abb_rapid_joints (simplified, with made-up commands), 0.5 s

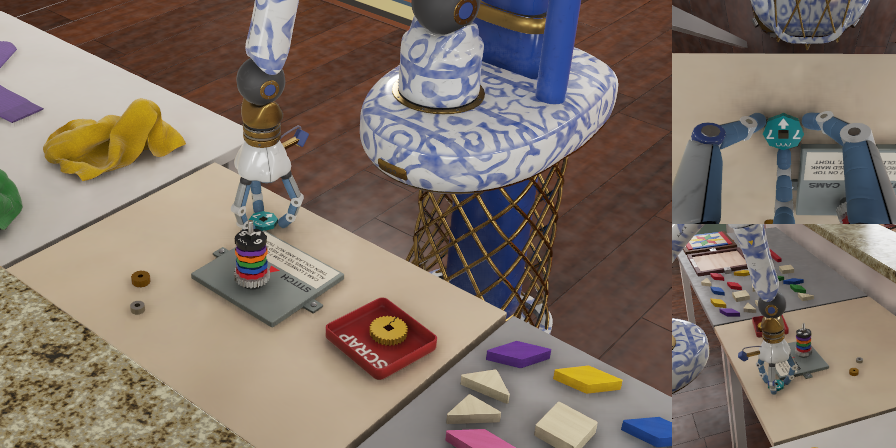R joints 15 38 -2 129 5 13 -83, 388 -102 15, 0 0 -100, 50 87 0, 48, tips 0 -32 147, 28 16 147, -28 16 147. Torso joints 489. Base. Camera 1387 925 980, -62 -54 -56, -66 75 2
MoveAbsJ [15.4,37.6,-2.1,129.4,5.4,12.7,-82.5], v10, fine, tool0;
g_MoveTo 48.1;
Set_thumb [0.0,-32.1,146.7];
Set_index [27.9,15.9,146.5];
Set_middle [-27.6,16.0,146.8];
Set_torso [488.7];
Set_base [0.0,0.0,0.0];

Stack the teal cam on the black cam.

MoveAbsJ [15.2,36.1,-2.3,129.7,5.2,13.9,-82.4], v20, fine, tool0;
g_MoveTo 27.4;
Set_thumb [0.0,-13.6,140.7];
Set_index [5.8,3.3,137.1];
Set_middle [-4.6,2.6,136.6];
Set_base [-0.1,0.0,0.0];
